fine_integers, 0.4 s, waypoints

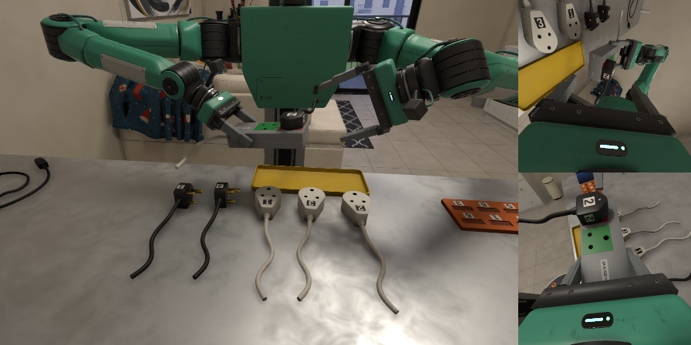R 445 -123 147, 27 80 -53, 95 -32 0, 76. L 512 49 221, -40 -79 -46, -17 -43 89, 104. Camera 1086 -104 409, -87 -1 -50, 0 100 -1
44541,-12265,14695,-19076,-13698,-10521,7583,51175,4911,22140,20153,-4388,-3183,10362

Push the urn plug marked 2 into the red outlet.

42656,-1154,11691,-18217,-15908,-8623,6591,48555,20060,23389,22965,-4110,-2626,10362
